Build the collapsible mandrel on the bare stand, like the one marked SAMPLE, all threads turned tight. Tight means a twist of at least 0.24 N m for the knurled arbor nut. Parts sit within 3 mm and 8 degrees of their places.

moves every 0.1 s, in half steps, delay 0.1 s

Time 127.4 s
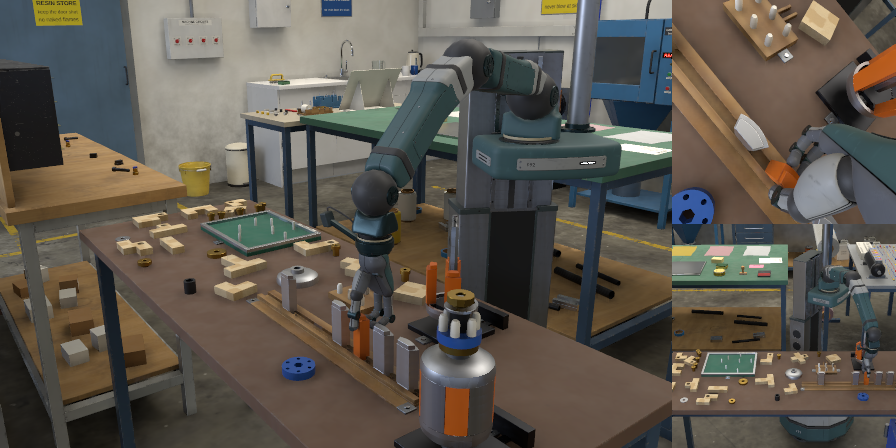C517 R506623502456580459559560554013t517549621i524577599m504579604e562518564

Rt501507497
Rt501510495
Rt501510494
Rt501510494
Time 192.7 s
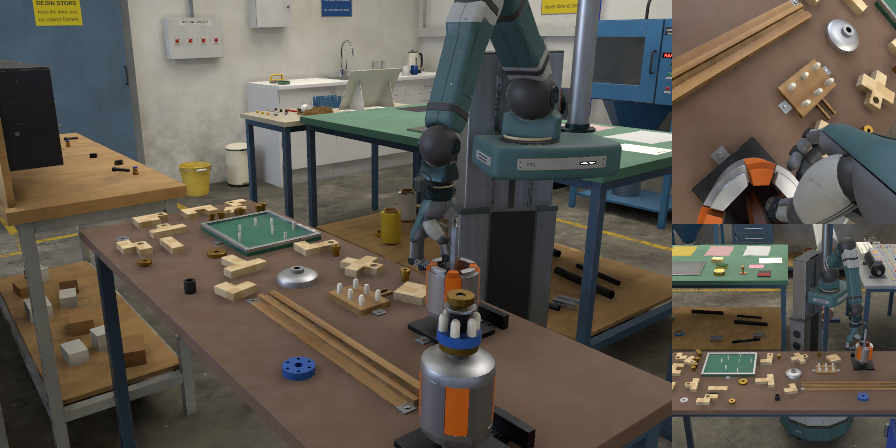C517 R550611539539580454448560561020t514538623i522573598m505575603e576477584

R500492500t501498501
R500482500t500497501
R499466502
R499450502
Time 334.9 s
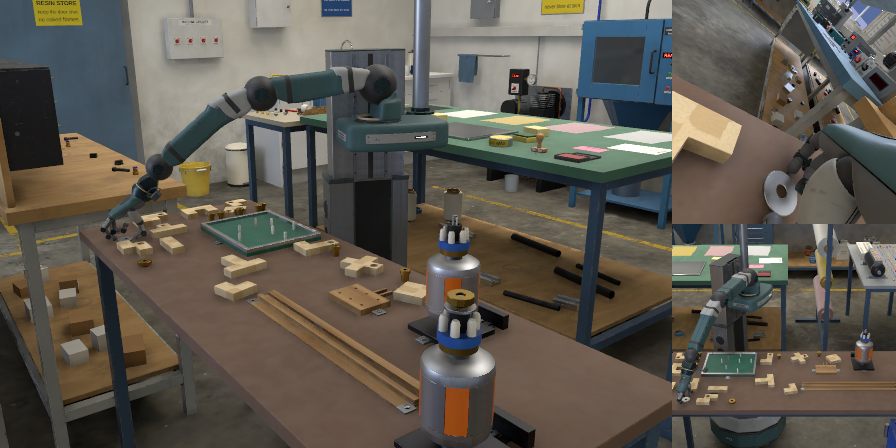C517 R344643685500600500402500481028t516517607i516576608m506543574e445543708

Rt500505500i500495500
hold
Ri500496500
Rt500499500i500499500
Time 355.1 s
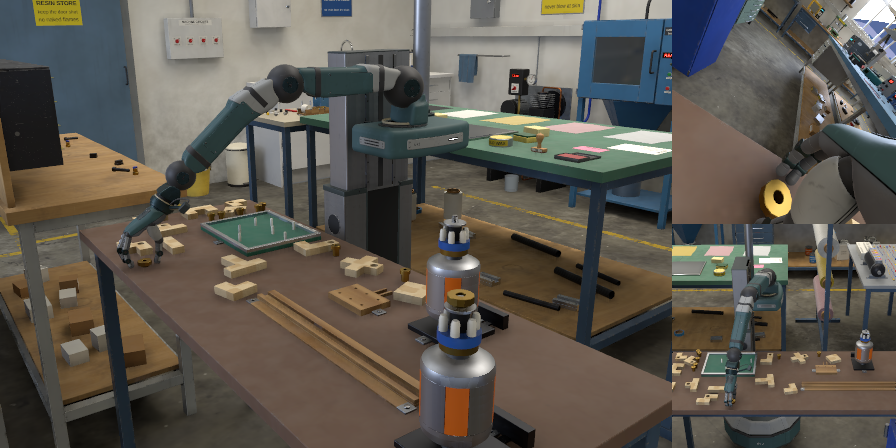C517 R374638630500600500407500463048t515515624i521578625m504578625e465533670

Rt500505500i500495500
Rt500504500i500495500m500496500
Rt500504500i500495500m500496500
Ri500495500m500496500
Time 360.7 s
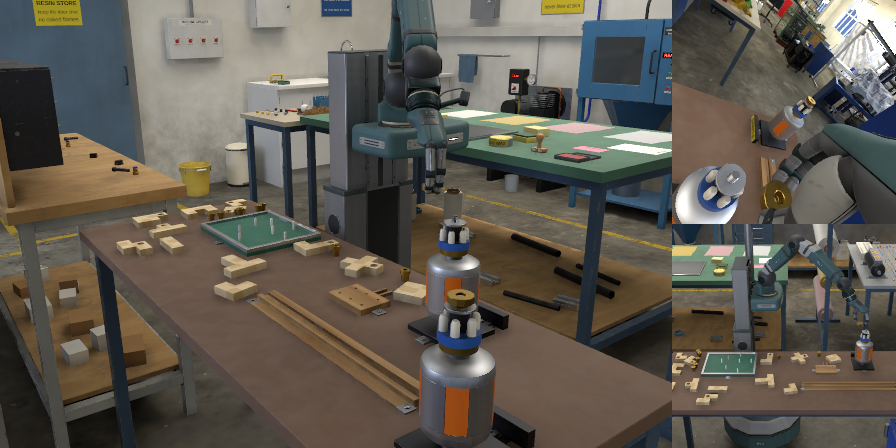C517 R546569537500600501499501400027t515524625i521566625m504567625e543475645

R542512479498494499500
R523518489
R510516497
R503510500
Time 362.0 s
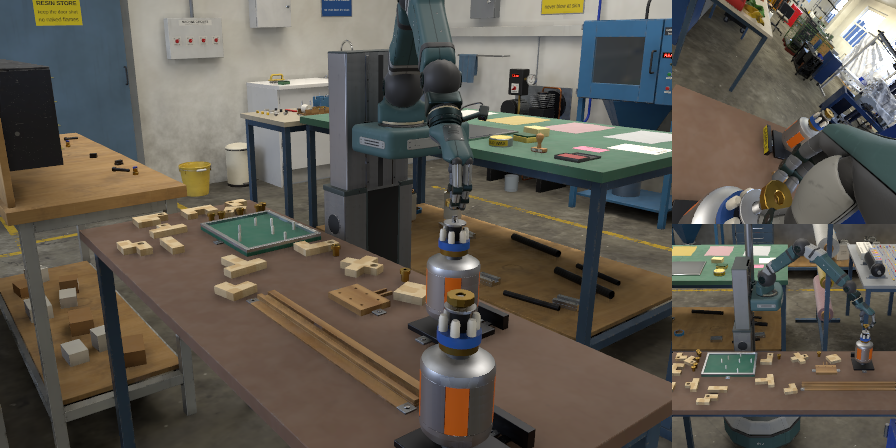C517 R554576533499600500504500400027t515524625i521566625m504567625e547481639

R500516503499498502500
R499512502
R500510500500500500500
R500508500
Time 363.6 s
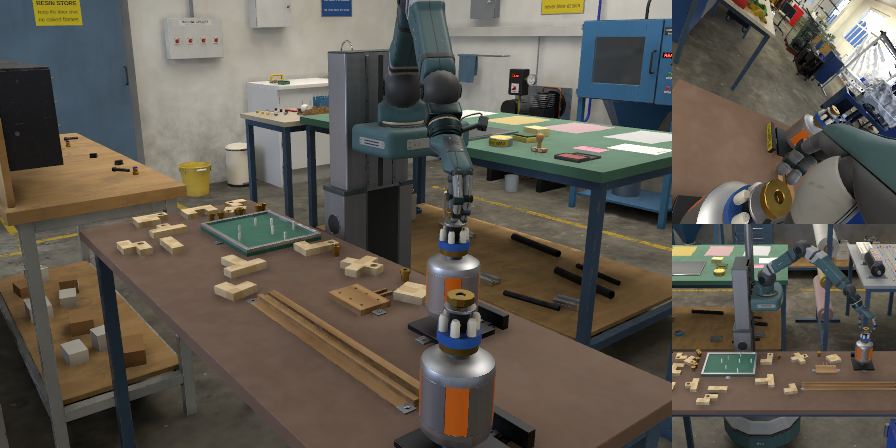C517 R554581533499600500505500400059t515509625i521585626m504583625e547483637

hold
hold
hold
R505500486t501500500
R508502471500502497500
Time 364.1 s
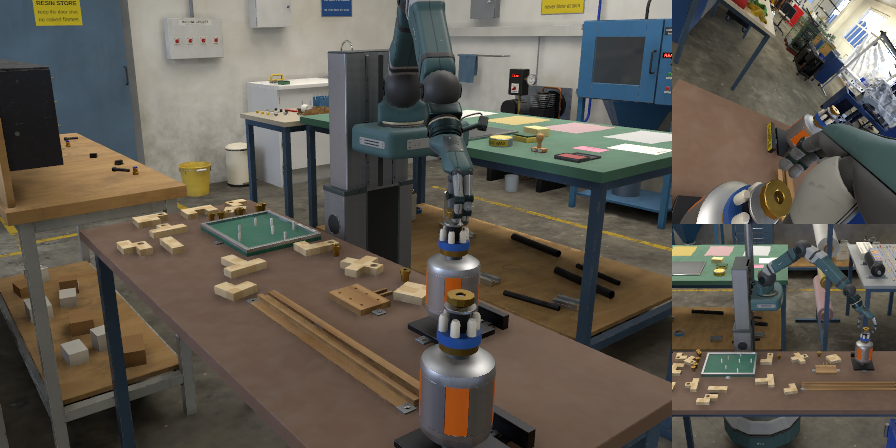C517 R554581533499600500505500400071t515503625i521589626m504590625e547483637

R514504463
R517502463
R516500467500498500500
R513498468t500505500
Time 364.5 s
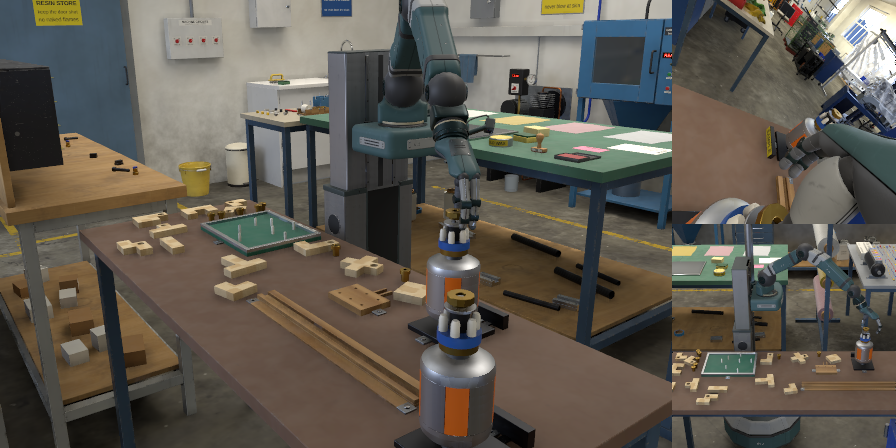C517 R556581526500600500504500400075t515499624i521590626m504590625e548488633

R502500467t499508501
R489498467t497510501
R477498474499502502500t494510501
R470500483497504500500t490509500
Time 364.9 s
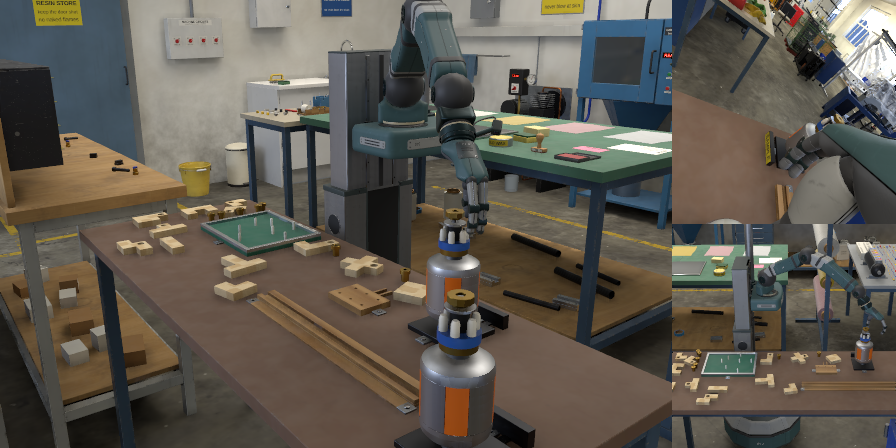C517 R558581520500600501505501400074t523500624i521590626m504590625e548493629

R465502497500504500500
R467502511500504500500t487499499
R478502521t491495499
R486500530t494493499
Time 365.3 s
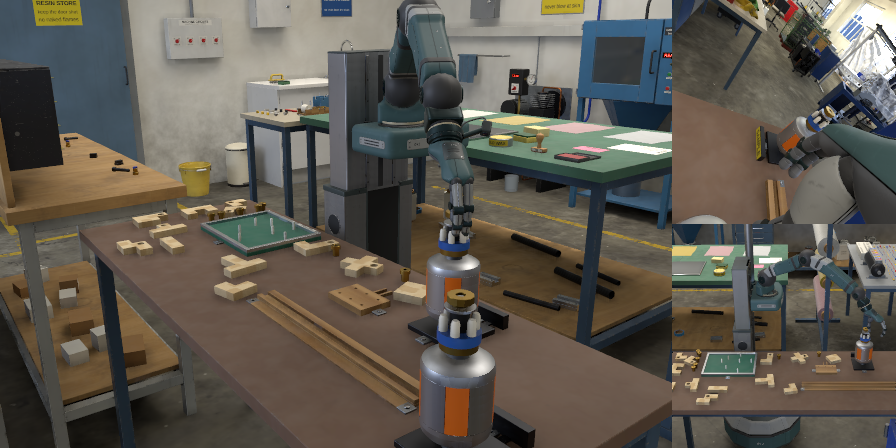C517 R551581519500600500501500400061t515513625i521590626m504590625e545494629

R497500532t498492499
R509500529t501493500
R521502522500496500500t503493500
R530500514500494500500t505496501
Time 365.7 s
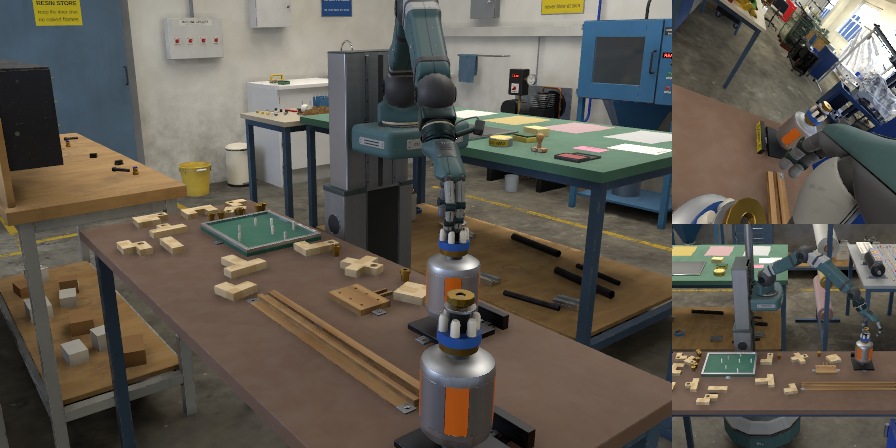C517 R550581525500600500501500400069t507505623i521590626m504590625e545489632

R533500502t508497501
R530500492500496500500t510501501
R522500479t511505501
R515500469500498500500t508507501
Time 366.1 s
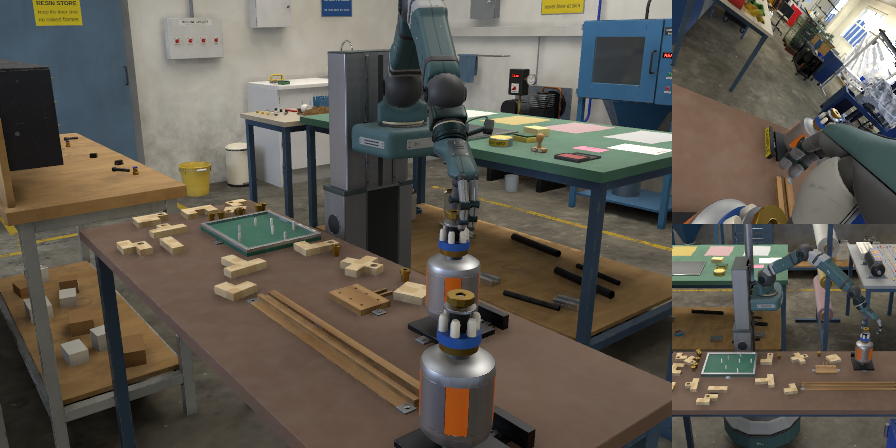C517 R556582526500600500505500400078t511497623i521590626m504590625e548488633

R502500467t504509501
R489500467500502500500t500509501
R479500475500504500500t497509501
R470500483498504499500t494507500
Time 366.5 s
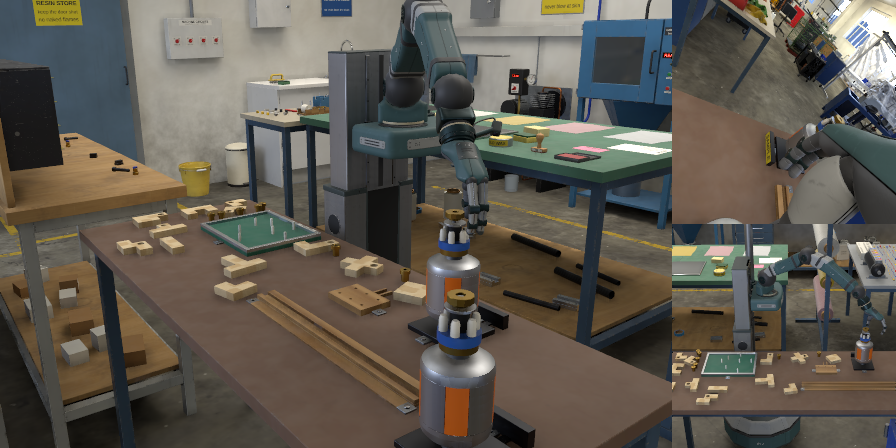C517 R557582520500600500505500400073t523501624i521590626m504590625e548493629

R466500496500504500500
R467502508500504500500t490499500
R473502520t488495500
R483502530500502500500t489491500
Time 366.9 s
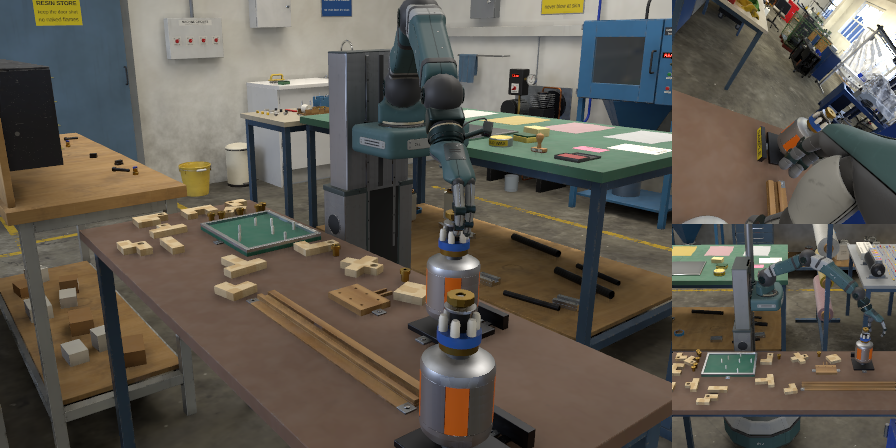C517 R551581518500600500501500400060t521514624i521590626m504590625e546494629

R498502533500500500500t493488499
R510502531t498487499
R520502524500496500500t502488499
R528500515500494500500t505491500
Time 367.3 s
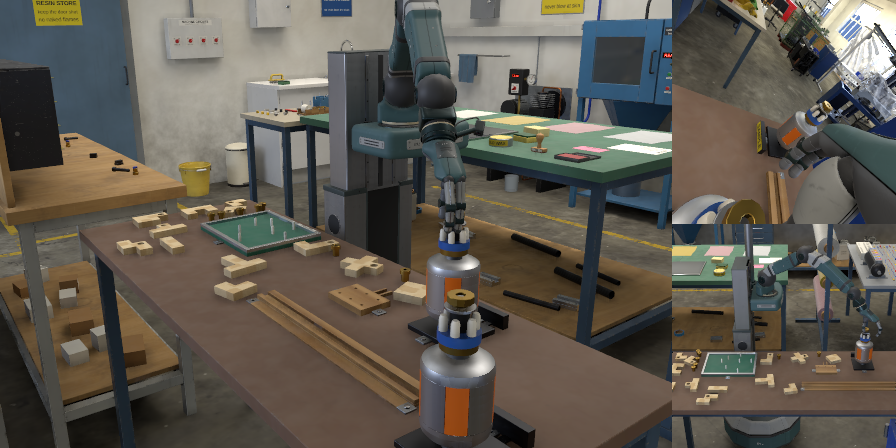C517 R550582525500600500501500400067t507507624i521590626m504590625e545489632

R533500502500494500500t507495500
R531500490500496500500t509499501
R522500479t509502501
R514500470t508505501
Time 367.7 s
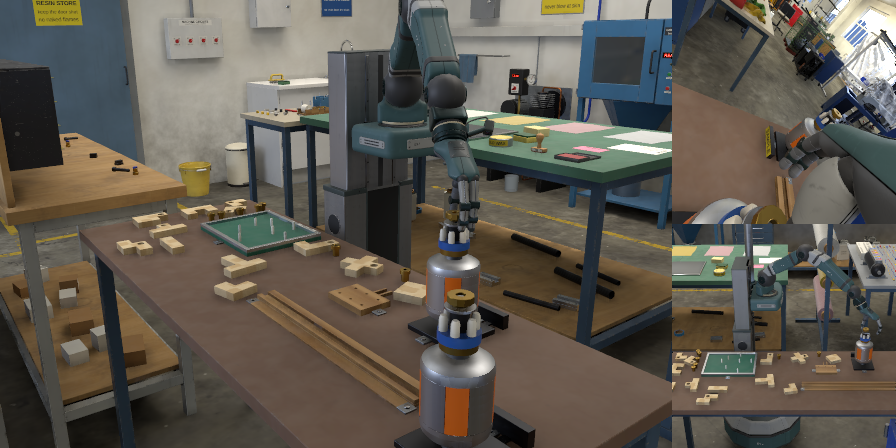C517 R556582526500600500505500400078t511496623i521590626m504590625e548488633

R502500467t504508501
R490500469t500509501
R479500475500502500500t497510500
R468500482500504500500t494509500
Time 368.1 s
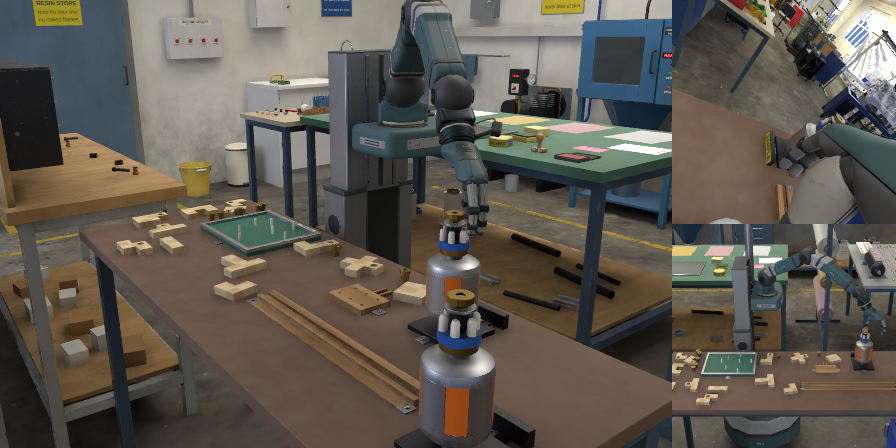C517 R558582520500600500505500400076t523498624i521590626m504590625e548493629

R465502494500504500500t492506500
R465502507500504500500t490501500
R472502522t488496500
R486502530499502502500t488492500
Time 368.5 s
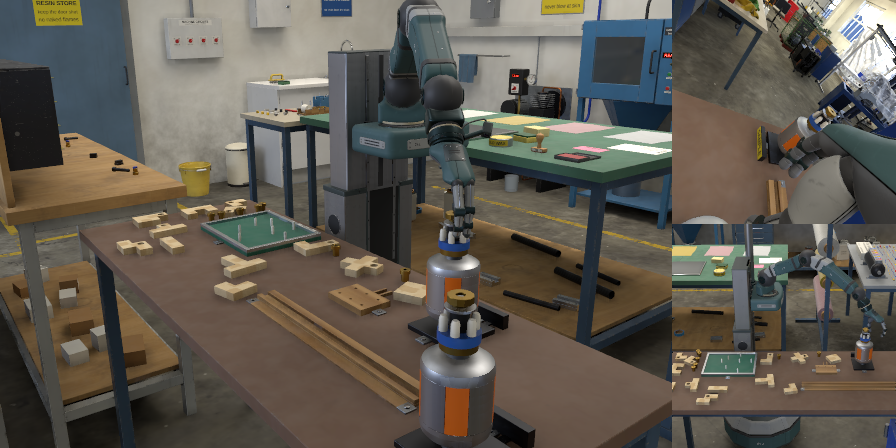C517 R551582518500600501501501400061t522514624i521590626m504590625e546494628

R500502534t491489500
R511502533500498500500t496487500
R521502525500496500500t500488500
R530500514500494500500t504491500
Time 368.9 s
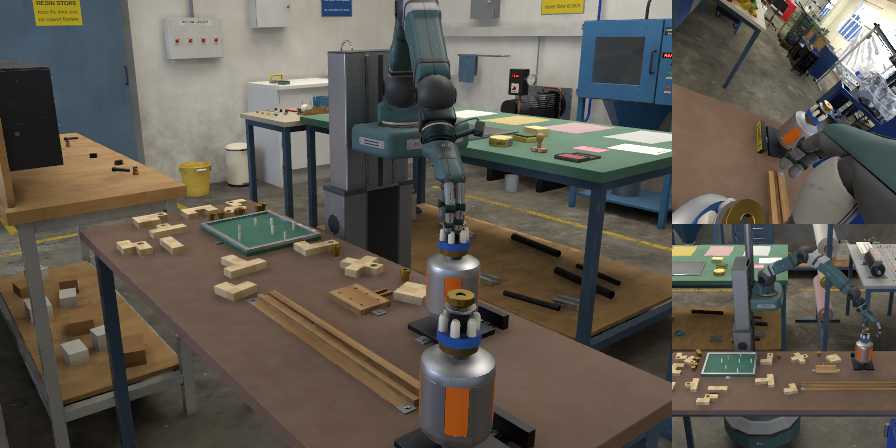C517 R550582525500600500501500400067t507507624i521590626m504590625e545489632

R533500502500494500500t507495500
R530500492500496500500t509499500
R522500479t510503501
R514500470t508506501
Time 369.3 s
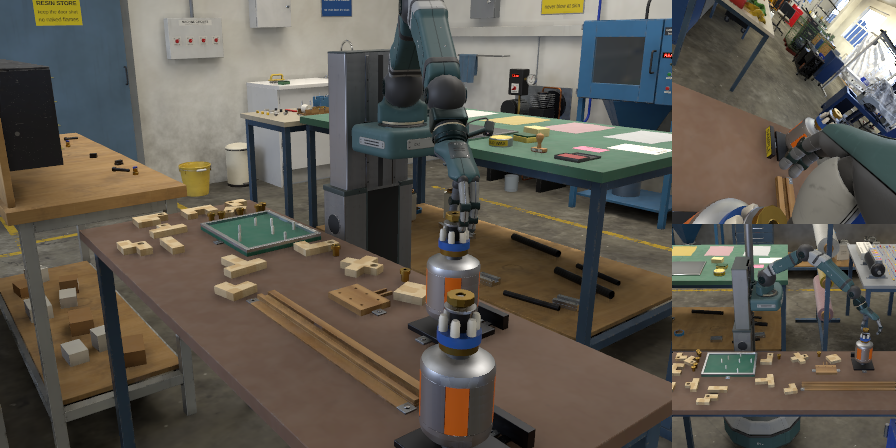C517 R556582526500600500505500400078t510496623i521590626m504590625e548488633

R502500467t505508501
R489500467t501509501
R477500474500502500500t498509500
R468500482500504500500t494508500
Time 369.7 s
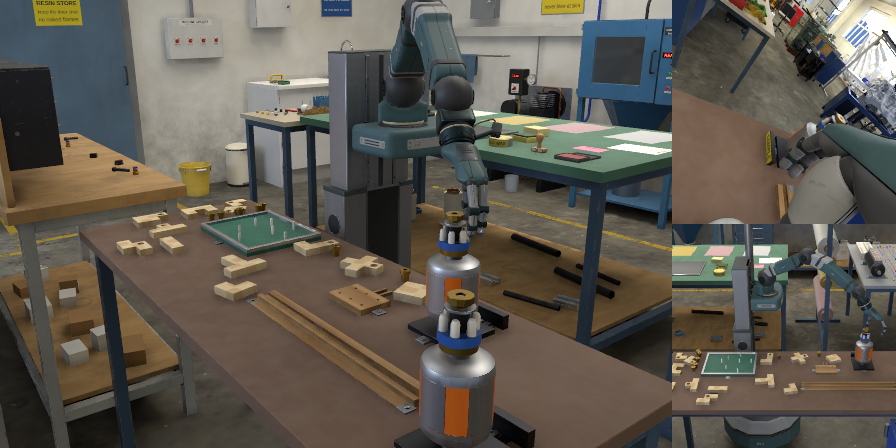C517 R558582520500600500505500400075t523499624i521590626m504590625e548493629

R466500496500504500500t490506500
R467502506500504500500t487501500
R479502509t488495500
Rt490492500
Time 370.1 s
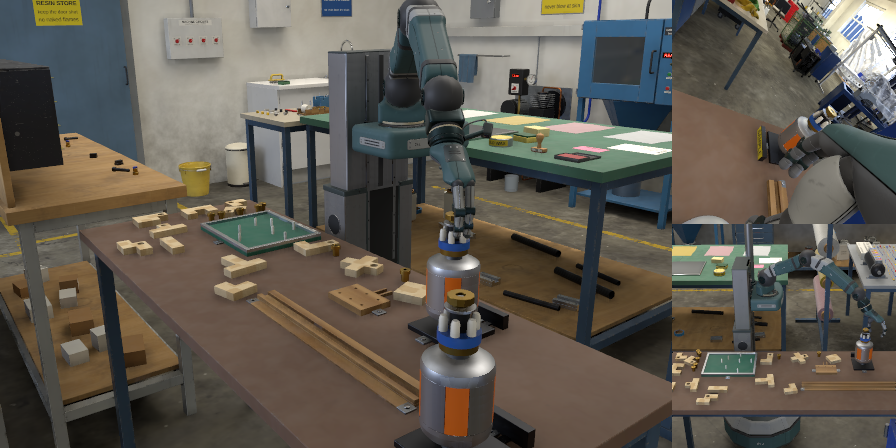C517 R551582518500600500501500400061t520514624i521590626m504590625e546495628

Rt493490500
Rt496490500
Rt499490499
Rt501491499
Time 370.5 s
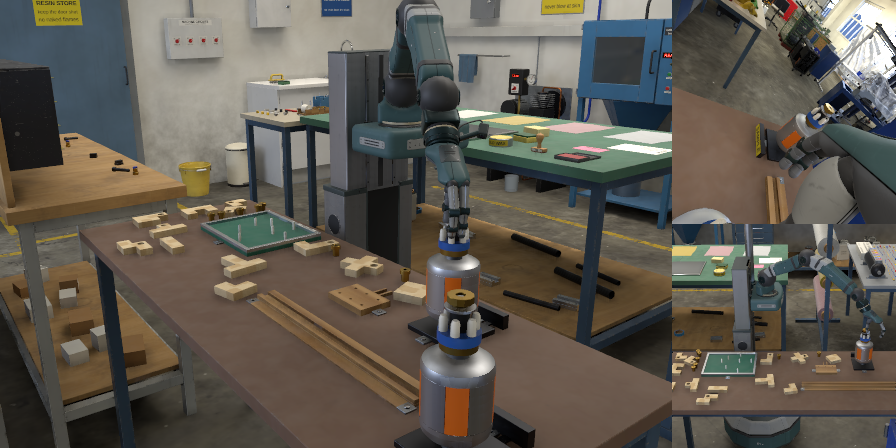C517 R550582519500600500501500400066t510508624i521590626m504590625e545494629

Rt503492499
Rt505492500
R500500503t506492500
R498500506t507491500
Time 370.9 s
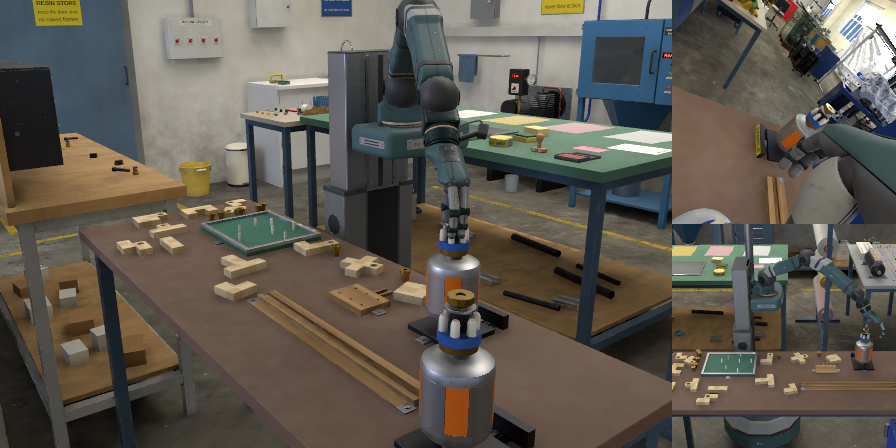C517 R550582519500600500501500400069t509506624i521590626m504590625e545494629

R493500517500502500500t509492500
R492502529t510492500
R498502533t511492499
R510500531500500500500t511493499
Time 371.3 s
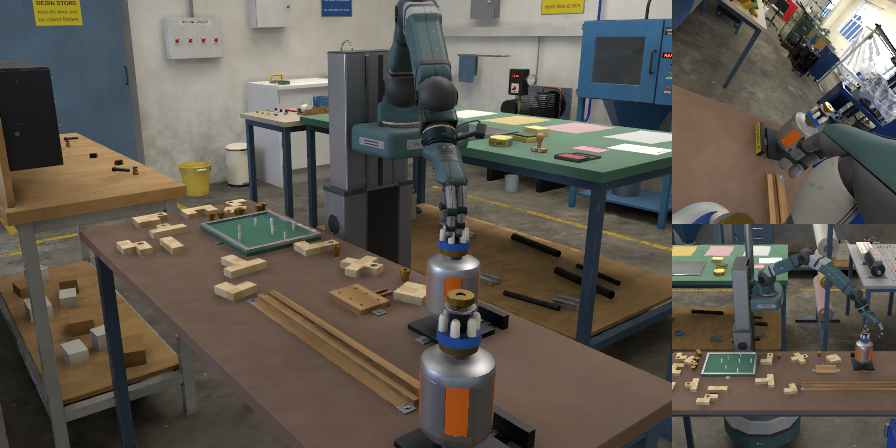C517 R549583522500600500501500400070t510504624i521590626m504590625e545492630

R521500522500498500500t512496499
R526500511500496500500t510500500
R528500498500496500500t507503501
R527500487t502505501
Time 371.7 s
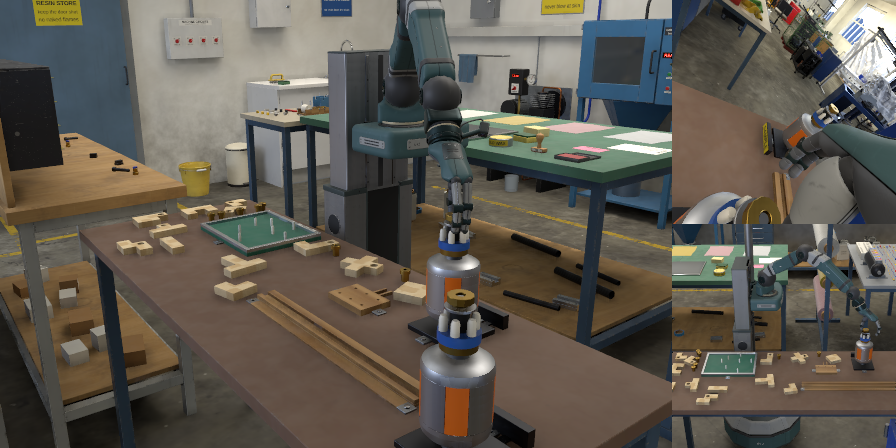C517 R553583527500600500503500400078t520496623i521590626m504590625e547488633

R521500481500498500500t495506501
R511500474t493506501
R499500470t492505500
R489500470500502500500t492506500
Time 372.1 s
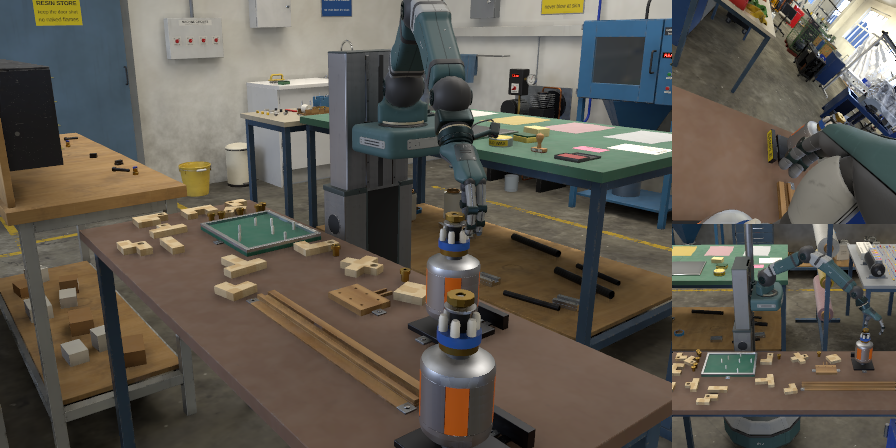C517 R558583523500600500505500400075t521499624i521590626m504590625e548491631

R476500475500504500500t491508500
R466500486500504500500t488507500
R463500500499504502500t486503500
R468502514499502502500t486497499
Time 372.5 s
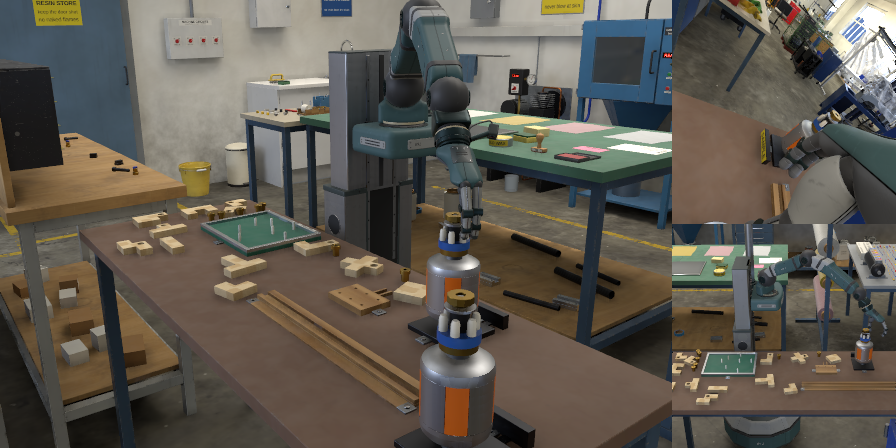C517 R554583518500600500502500400064t522510625i521590626m504590625e547495628

R480502525500502500500t488493499
R493500527t495493499
R502500528t504496500
R506498526500498500500t507497501
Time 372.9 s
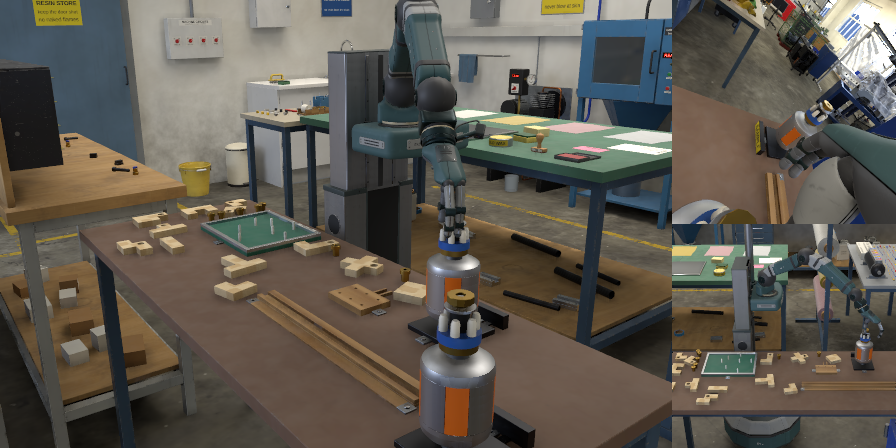C517 R549583522500600500500500400068t507507624i521590626m504590625e545492630

R508500516t509498501
Rt508499501
Rt508500501
R501500498500500500500t509500501
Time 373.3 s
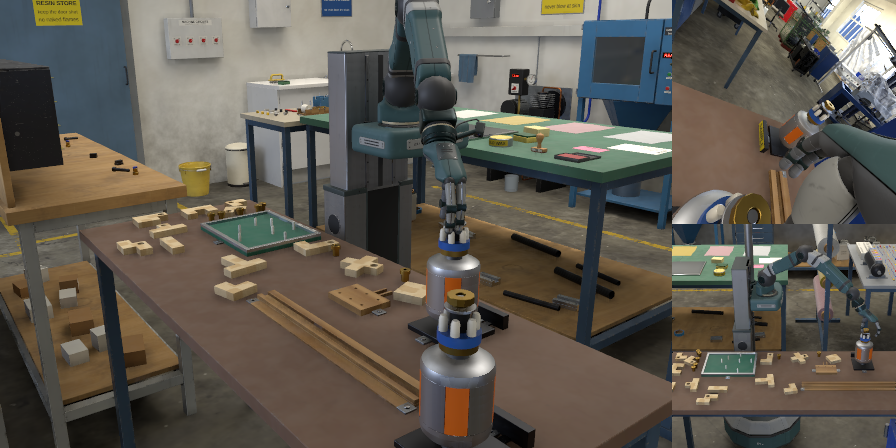C517 R550583526500600500501500400071t510503624i521590626m504590625e545489632

R502500504t507508500i500493500m500492500
R500500514498496503500t505510500i500489500m500488500
R498498523497490508500t505510500i500489500m500489500
R504498525496478517500t505504500i500496500m500495500
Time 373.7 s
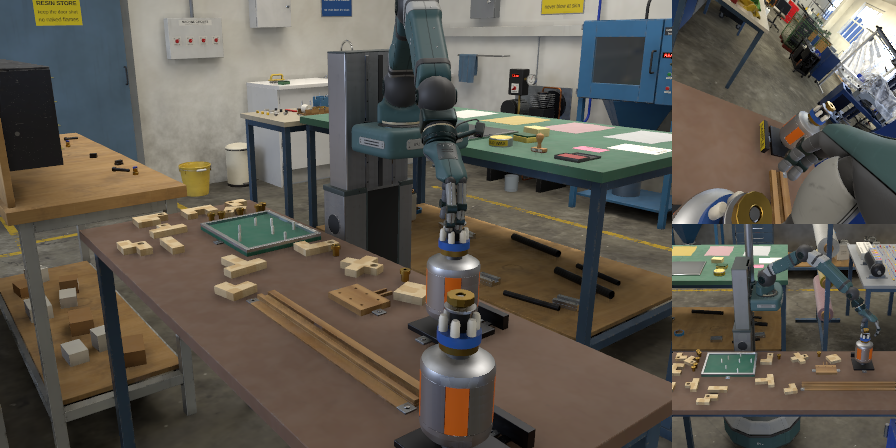C517 R550583527499600499503499400061t511508624i521583626m504583625e545488633

R511500523495466524500t503504500i500497500m500498500
R514500518495462528500t502502500i500497500m500498500
R513502517493462527500t501508500i500493499m500496499
R514502515493466524500t500501500i500500499m500499500
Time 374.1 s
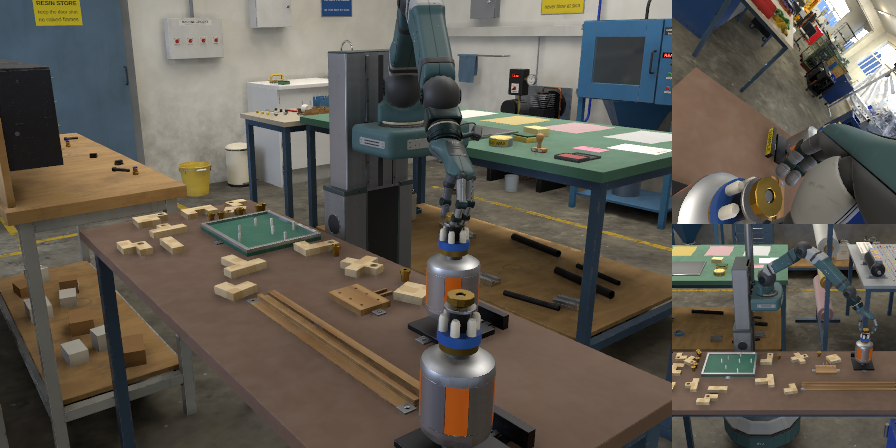C517 R552583531486599495522498402050t515513624i521578626m504578625e547484636

R512500511495474521500t500501500i500502500m500501500
R509500509497480515500t500499500
R505502506499488509500
R503500502499494504500
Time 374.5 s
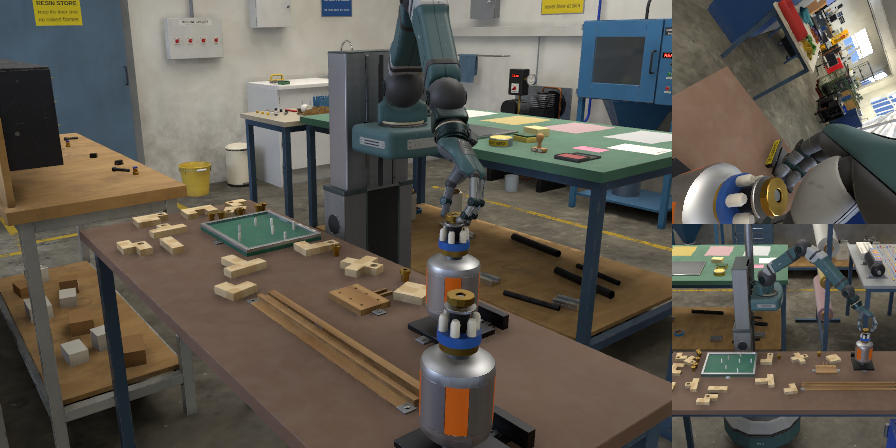C517 R554583534471595485545500411046t515516624i521577625m504577625e548482638

hold
hold
Rt500503500i500497500m500498500
Rt500505500i500495500m500495500
Rt500505500i500495500
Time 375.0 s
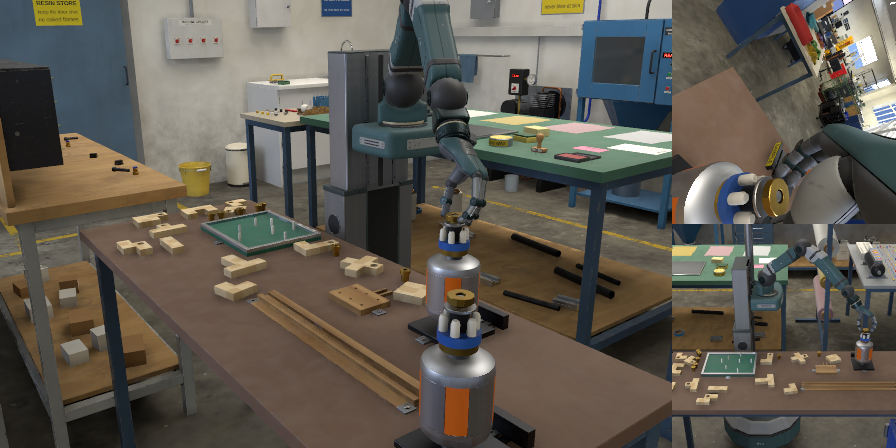C517 R554583534469594484547500412045t515516624i521577625m504577625e549482638

Rt500505500i500495500m500495500
Rt500504500i500495500m500495500
Rt500504500i500495500m500495500
Rt500504500i500499500m500495500
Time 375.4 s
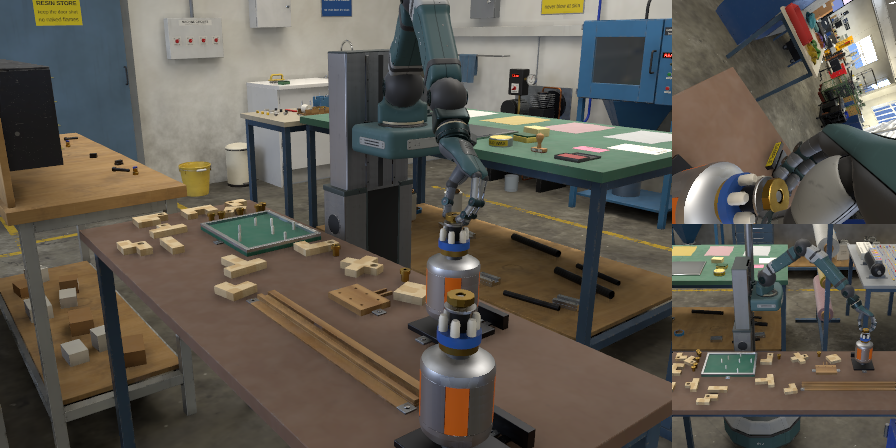C517 R554583534470594484547500412033t516522624i521571626m504570625e549482638

Rt500501500m500499500
Rt500508498i500493498m500498499
Rt501519495i500485496m500494498
Rt502526491i499480494m500491496
Rm500491496
Rt502526491i499481494m500490496
Rt502527491i499480494m501489497
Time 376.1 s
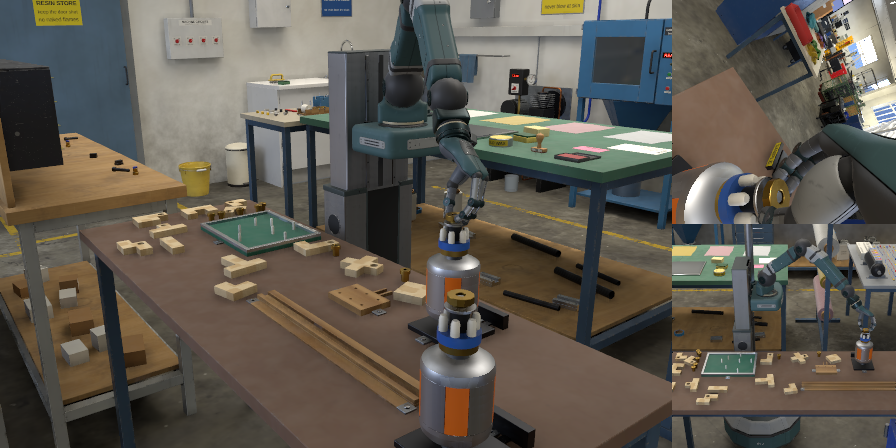C517 R554583534470594484547500412026t515526624i522567625m504567625e549482638

Rt503529489i499479493m501489496
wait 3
R497498500
hold
hold
R496498499503510492500
R492498497506522485500
R491498496507526480500
R491498496508528479500
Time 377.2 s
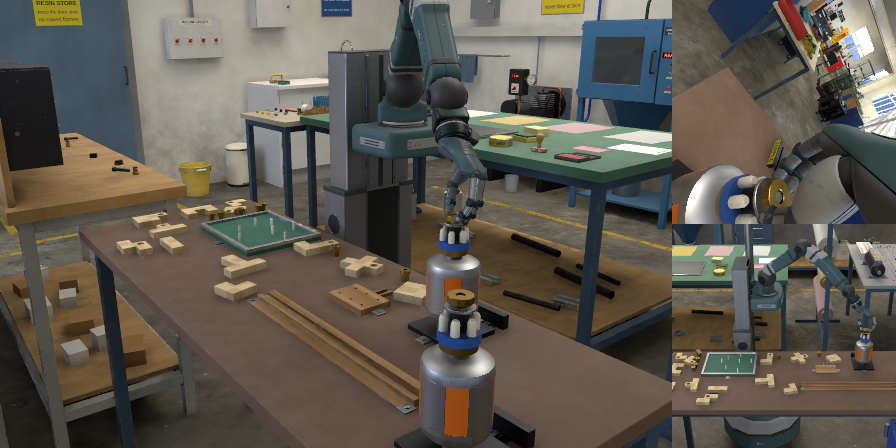C517 R554583534474596488541500409026t515526624i522567625m504567625e548482638

R491498496508530479500
R490498497505530479500
R488498499504528481500
R488498499504524483500
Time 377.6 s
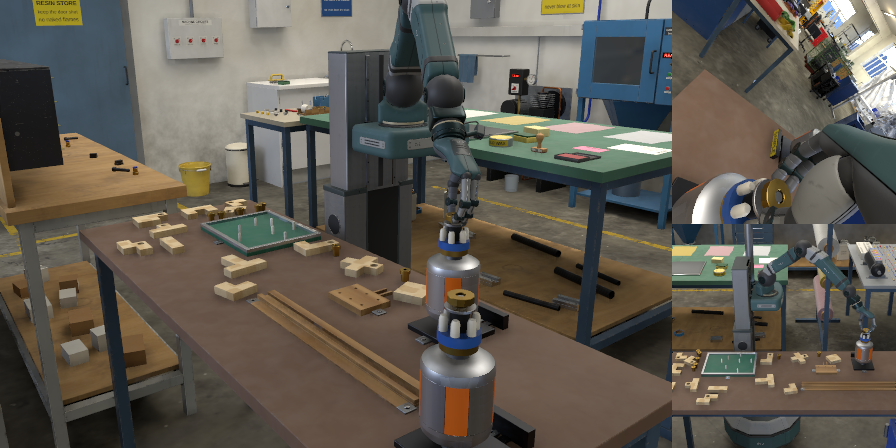C517 R554583533487599497521499402026t515526624i522567625m505567624e547483637

R491498499503516490500
hold
Rt506530489i498481493
hold
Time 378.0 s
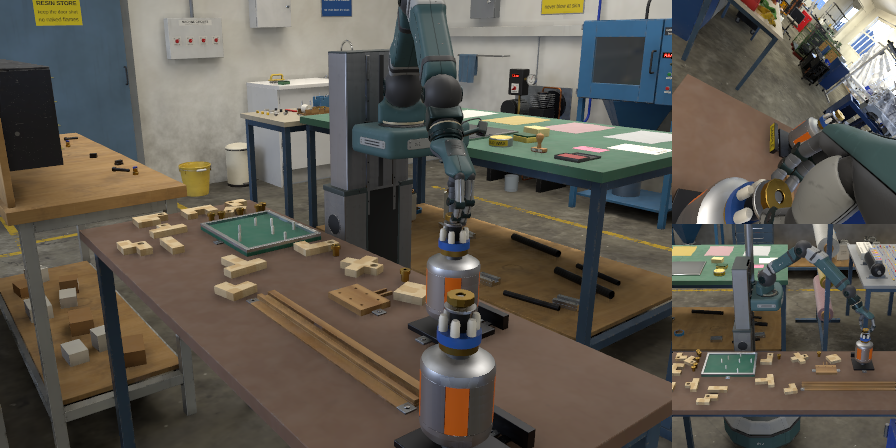C517 R554583533495600499511500401026t514526624i523566625m505567624e547483637

R492498501501504498500
R490498500500512493500
R488498499500522486500
R487498501500528480500
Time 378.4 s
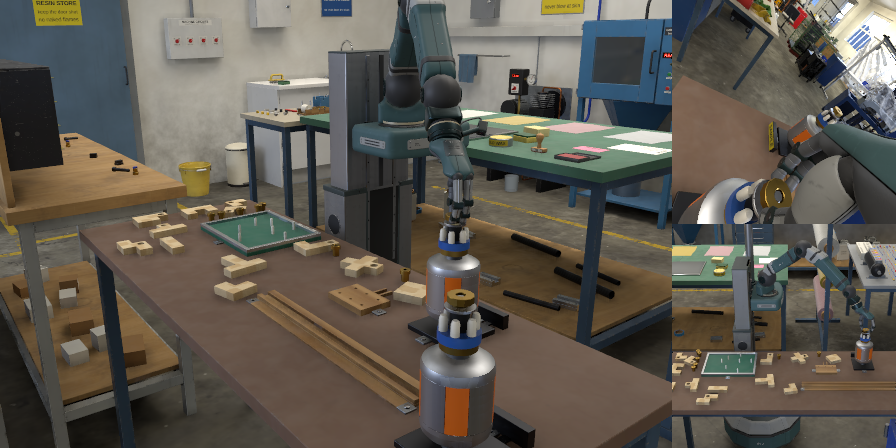C517 R554583533498600500505500400026t515526624i523567625m505567624e547483637

R486498502498530479500
R486498502498530479500t507530489i497480493
R486498502498530479500
R489498502496530478500t508530489i497479493m500493498
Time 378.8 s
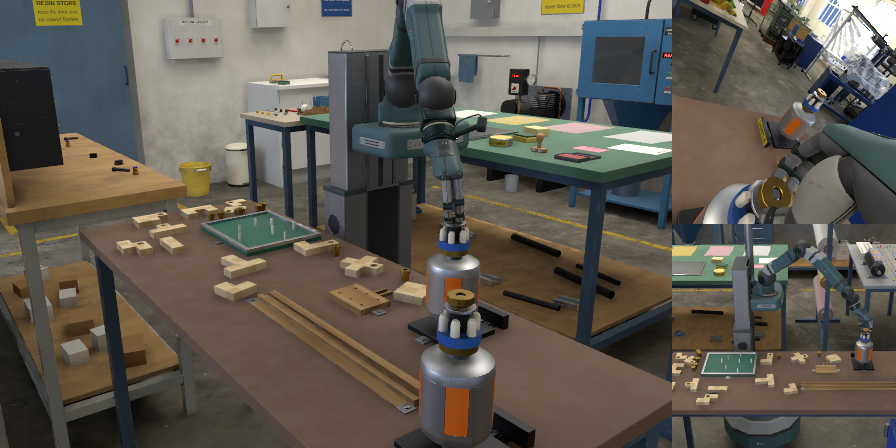C517 R553583533513599498485500401025t514526624i523567625m504565624e546482637

R490498503495528479500
R489498505494526481500
R490500503496524482500
R490500503497516488500
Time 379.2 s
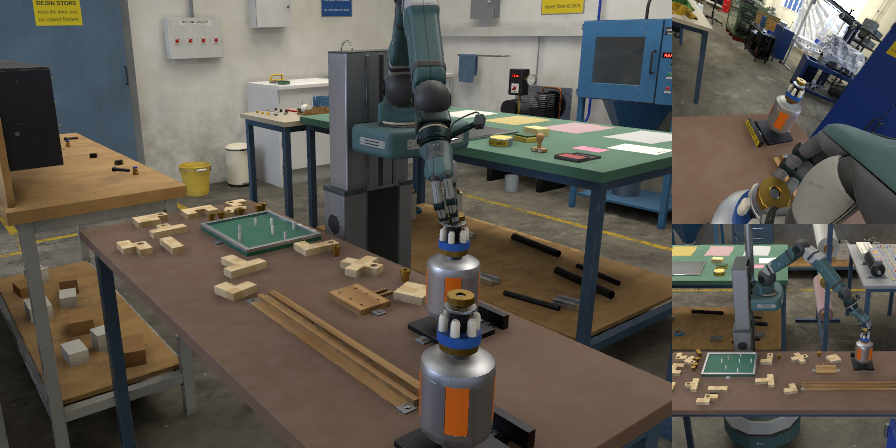C517 R552583534526596490466499406024t513527624i521568626m504565624e545481638

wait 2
Rt508523493i499483495m500495499
Rt503508499i499494499m500498500
Rt500499500i500501500m500501500
R494500501t500497500i500503500m500503500
Rt500495500i500505500m500505500
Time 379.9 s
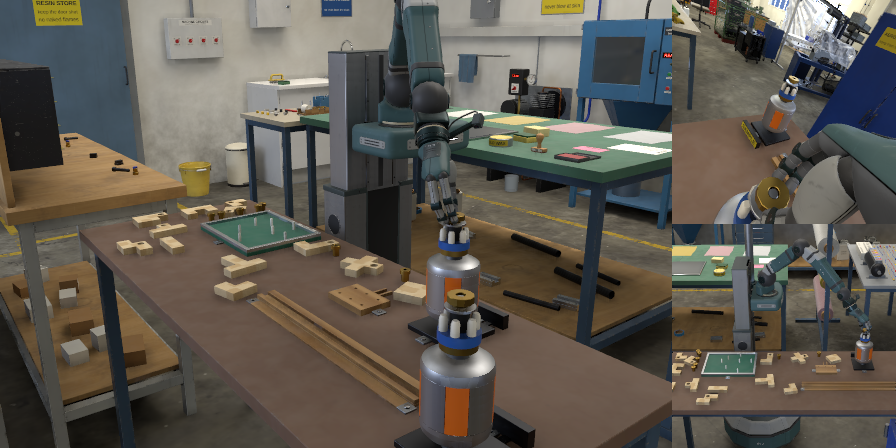C517 R552582534528595488462500407026t513525624i522569626m504565625e545481639

Rt501489499i499510499m500511500
Rt502491500i499508499
Rt502495500i500504499m500507500
Rm500503501
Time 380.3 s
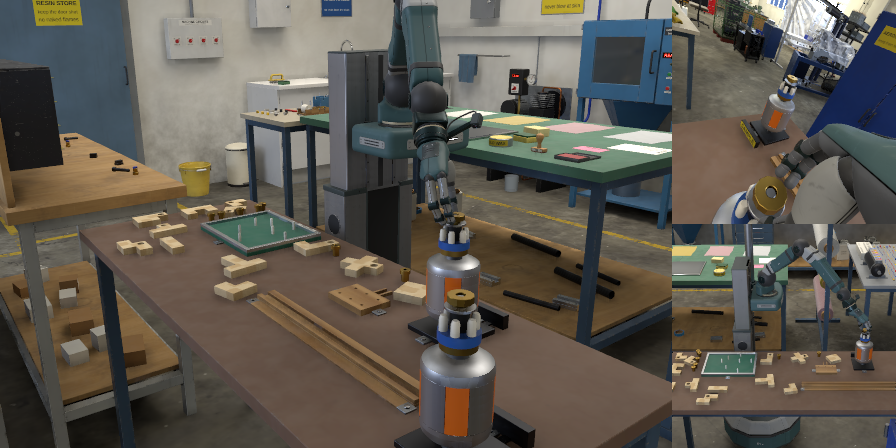C517 R551582534529595488462500408045t513516624i521578625m504575625e544481639

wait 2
Rt501501501
R501500498500498503500
R505498496503488510500
R511498495506476519500
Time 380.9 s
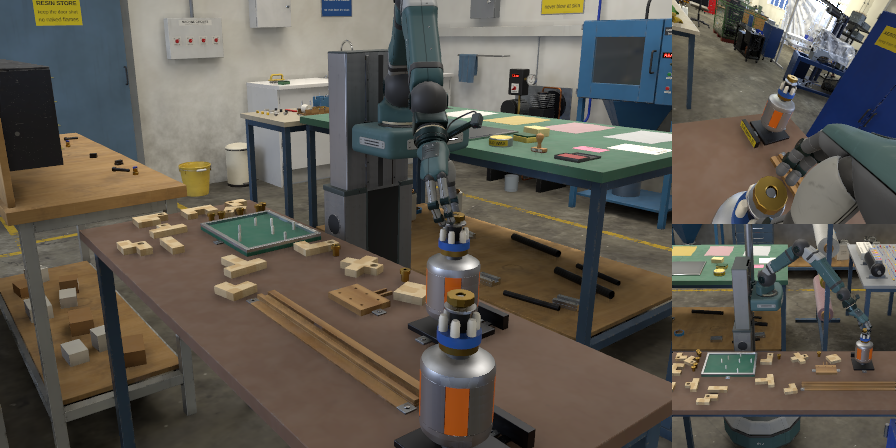C517 R551582534528595488462500407047t515516625i522578625m504578625e544481639

R512500497507464527500
R511500498506454533500
R508498499504452535500
R507500500502452536500
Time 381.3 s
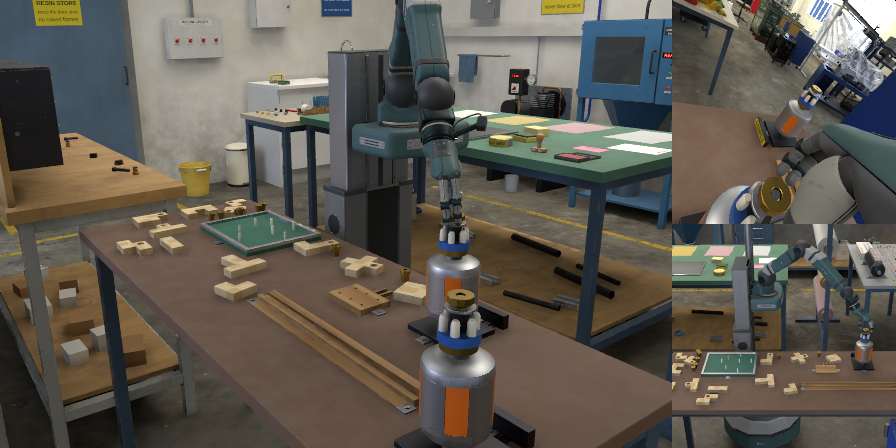C517 R553583533511599498487499401047t515516625i522578625m504578625e546482637

R507500500497450535500
R509500501494452535500
R508500503491454533500
R505502503491460530500
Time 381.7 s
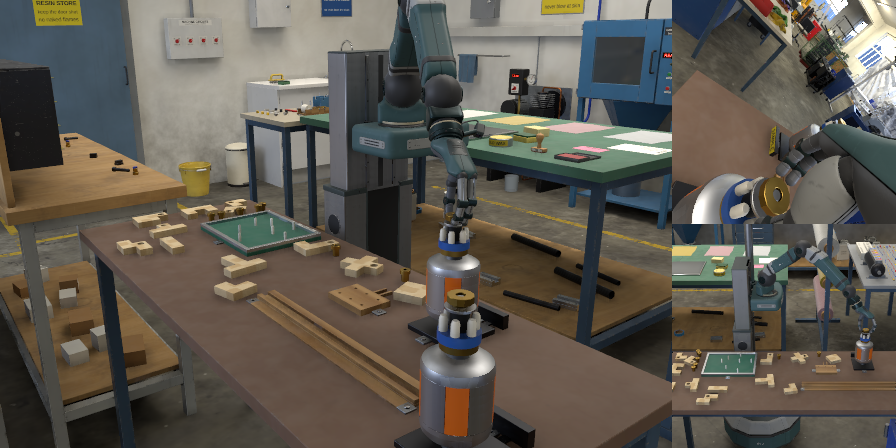C517 R553582533486599496523499403047t515516625i522578625m504578625e547483637

R504502505491470523500
R503500502493478517500
R502500501
R500500500
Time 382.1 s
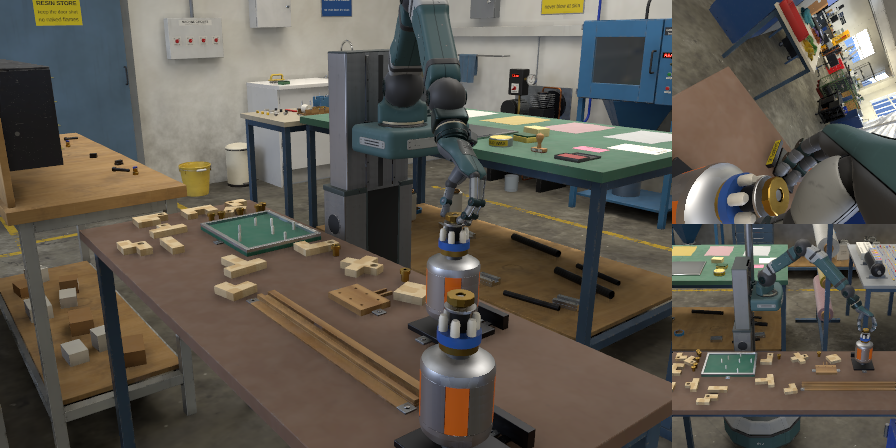C517 R554583534471594485546500411047t515516625i522578625m504578625e548482638

R500500500500500500500
hold
Rt500505500i500496501m500495500
hold
Rt500505500i500496501m500495500
